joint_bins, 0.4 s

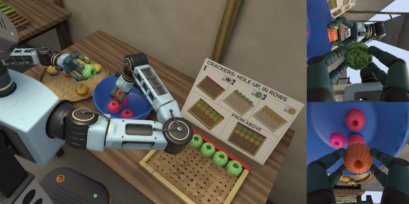R joints 70 70 -62 127 -80 84 59, 382 -182 147, 2 34 -94, -100 6 1, 43, tips 19 -29 130, 19 30 131, -19 30 131, -19 -29 131. L joints 50 55 -68 121 -18 32 -95, 371 -30 231, -6 -99 8, 1 8 100, 38, tips 19 27 130, 19 -28 131, -19 -28 131, -19 29 131. Torso joints 597. Base. Camera -223 -549 908, 62 22 -75, 40 -91 6

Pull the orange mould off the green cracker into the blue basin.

122 108 95 123 73 146 141 64 128 128 128 128 128 128 128 128 128 128 128 128 128 128 128 128 128 128 129 54 128 128 128 128 128 128 128 128 128 128 128 128 127 128 128 128
